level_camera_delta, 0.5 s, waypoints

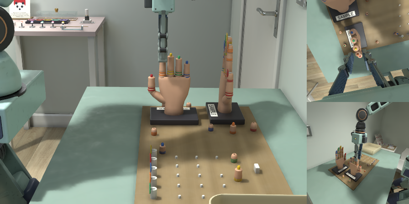R 27 333 1278, 0 100 0, 0 0 -100, 30. Base. Camera 546, 0 35 94, 100 0 0

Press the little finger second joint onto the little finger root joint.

R500486445499495500500 B500500500
